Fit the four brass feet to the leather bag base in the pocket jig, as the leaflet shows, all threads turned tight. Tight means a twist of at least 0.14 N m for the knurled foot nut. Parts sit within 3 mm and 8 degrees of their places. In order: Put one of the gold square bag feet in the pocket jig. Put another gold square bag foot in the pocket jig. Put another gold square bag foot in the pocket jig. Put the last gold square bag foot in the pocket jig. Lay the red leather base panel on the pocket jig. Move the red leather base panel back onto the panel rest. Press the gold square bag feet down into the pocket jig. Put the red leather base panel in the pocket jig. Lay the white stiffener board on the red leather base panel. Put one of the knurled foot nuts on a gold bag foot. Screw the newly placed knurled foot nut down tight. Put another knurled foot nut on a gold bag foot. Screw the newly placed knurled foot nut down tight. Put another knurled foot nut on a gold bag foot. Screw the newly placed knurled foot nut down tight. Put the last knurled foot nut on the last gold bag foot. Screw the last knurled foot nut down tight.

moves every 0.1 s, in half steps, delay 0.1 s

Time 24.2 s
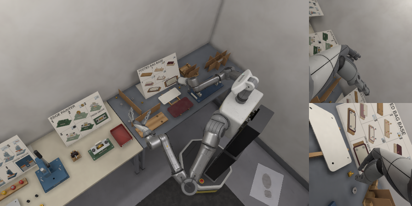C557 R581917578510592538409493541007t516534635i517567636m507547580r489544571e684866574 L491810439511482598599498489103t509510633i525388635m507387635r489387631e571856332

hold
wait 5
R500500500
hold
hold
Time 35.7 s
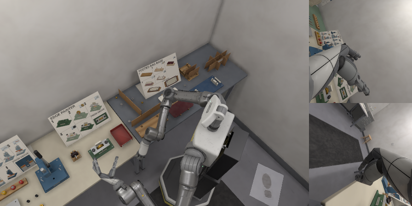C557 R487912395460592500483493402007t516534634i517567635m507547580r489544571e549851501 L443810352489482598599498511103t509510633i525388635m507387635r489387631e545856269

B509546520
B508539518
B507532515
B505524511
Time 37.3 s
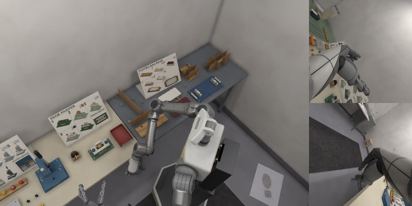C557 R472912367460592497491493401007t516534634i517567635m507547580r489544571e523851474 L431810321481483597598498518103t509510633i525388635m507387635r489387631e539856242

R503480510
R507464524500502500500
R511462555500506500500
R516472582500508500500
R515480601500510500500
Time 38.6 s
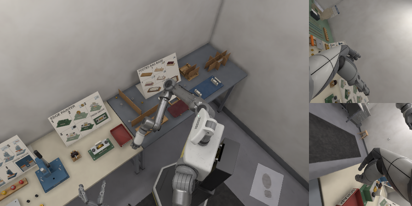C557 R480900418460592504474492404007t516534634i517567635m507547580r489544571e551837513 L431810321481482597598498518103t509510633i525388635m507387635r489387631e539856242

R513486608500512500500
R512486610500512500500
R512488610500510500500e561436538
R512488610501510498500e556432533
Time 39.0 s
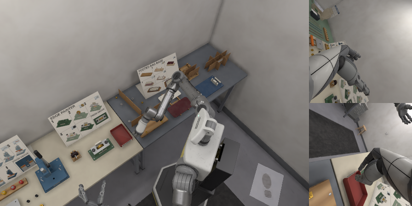C557 R483898438460592507467492406007t516534634i517567635m507547580r489544571e566826523 L431810321481482597598498518103t509510633i525388635m507387635r489387631e539855242

R510486610502512501500e551436524
R512490610502512501500e550440520
R512490610500512500500
R512490610500512500500
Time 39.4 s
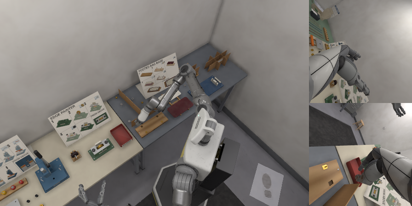C557 R486895464461591510458492409007t516534634i517567635m507547580r489544571e579813529 L431810321481482597598498518103t509510633i525388635m507387635r489387631e539856242

R512492610500510500500
R513498608501510498500
R510502610503512499500
R508510609503512499500
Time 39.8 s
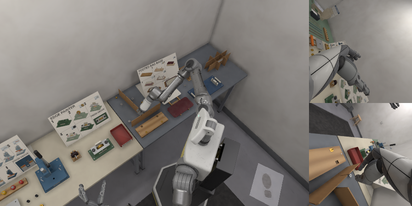C557 R490894488462591513451492413007t516534634i517567635m507547580r489544571e586799530 L431809321481483597598498519103t509510633i525388635m507387635r489387631e539856242

R507520606500512500500
R504532603500512500500
R501544600503512499500
R498552590503510499500
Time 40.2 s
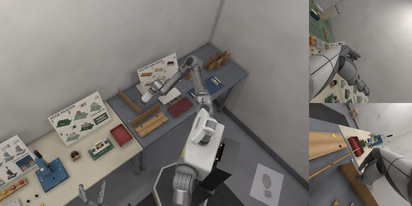C557 R492898511463592516444492418007t516534634i517567635m507547580r489544571e584792529 L431810321481482597598498519103t509510633i525388635m507387635r489387631e539856242

R498558578502510501500
R498556561502508501500
R499550544502508501500
R499540527e476536496
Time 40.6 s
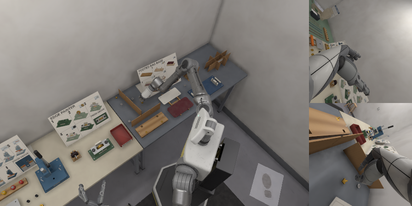C557 R491910528465592519439492421007t516534634i517567635m507547580r489544571e578798529 L431810321481483597598498519103t509510633i525388635m507387635r489387631e539856242

R499532515
R501516504
R502506501500502500500
hold
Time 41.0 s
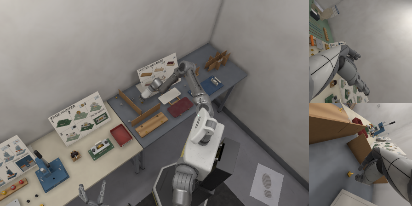C557 R491917532465591520437493423007t516534634i517567635m507547580r489544571e575804528 L431810321481483597598498519103t509510633i525388635m507387635r489387631e539855242

R503498499
hold
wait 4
R503512499
R503526499
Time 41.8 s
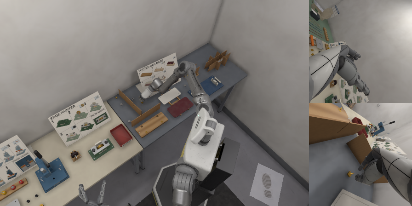C557 R491917532465591520437493423007t516534634i517567635m507547580r489544571e575804528 L431809321481483597598498518103t509510633i525388635m507387635r489387631e539855242

R501530498
R501524498
R503516499
R503510499
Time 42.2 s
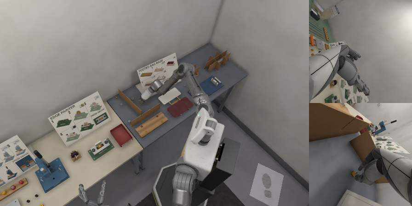C557 R491923532465592520437493423007t516534634i517567635m507547580r489544571e574809528 L431810321481483597598498519103t509510633i525388635m507387635r489387631e539855242

R503504499
R503502499
hold
hold
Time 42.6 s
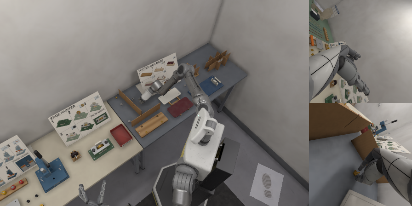C557 R491925532465591520437493423007t516534634i517567635m507547580r489544571e574810528 L431809321481483597598498518103t509510633i525388635m507387635r489387631e539855242

Rt500501500i500499500
Rt500504500i500496500
hold
Rt501504500i501496500
Rt501504500i501496500
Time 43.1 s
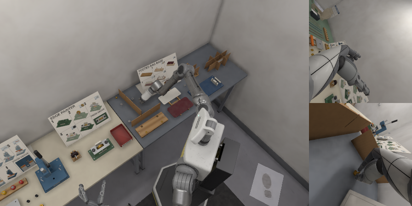C557 R491925532465591520437493423002t516537634i517564635m507547580r489544571e574810528 L431809321481483597598498518103t509510633i525388635m507387635r489387631e539855242

Ri500496500
Rt501504500i500496500
Rt500504500i500496500
Rt500501500i500499500
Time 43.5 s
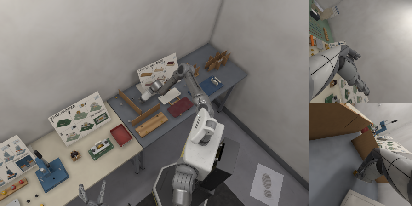C557 R491925532465591520437493423000t517541634i517560636m507547580r489544571e574810528 L431809321481483597598498518103t509510633i525388635m507387635r489387631e539855242

Rt500502499i501497499m500500499r500500499
Rm500500497r500500497
Rt501505499i501495499
Rm500500497r500500497
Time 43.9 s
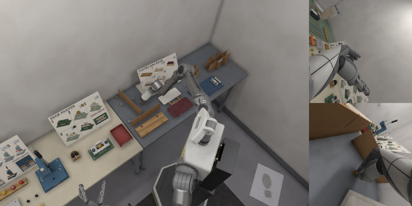C557 R491925532465591520437493423000t517541634i518559636m507547578r489544569e574810528 L431809321481483597598498519103t509510633i525388635m507387635r489387631e539855242

hold
hold
R501480496
R504460489
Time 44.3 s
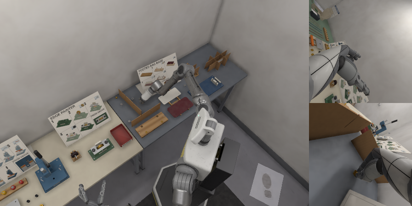C557 R491925532465591520437493423000t517542635i518559636m507547576r489544567e574810528 L431809321481483597598498518103t509510633i525388635m507387635r489387631e539855242

R509442469
R514432448500498500500
R518430432
R518428424500498500500
